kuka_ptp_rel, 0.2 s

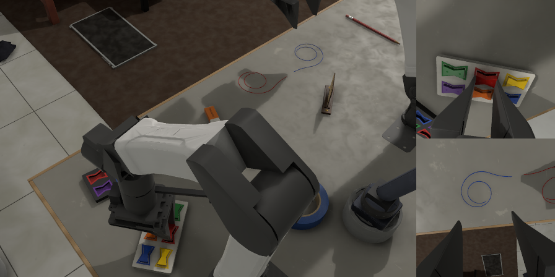R joints 1 30 69 85 90 2, 401 -295 112, -8 0 -100, 2 100 0, 75. L joints -5 -6 132 55 90 30, 248 296 30, 0 1 -100, -57 82 1, 29. Camera -67 511 771, 44 -44 -78, -71 -71 0

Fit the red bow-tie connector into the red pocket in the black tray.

L: PTP_REL {A1 0.34, A2 2.44, A3 -5.74, A4 2.58, A5 0.08, A6 -2.80}
L: GRIP(25.1)
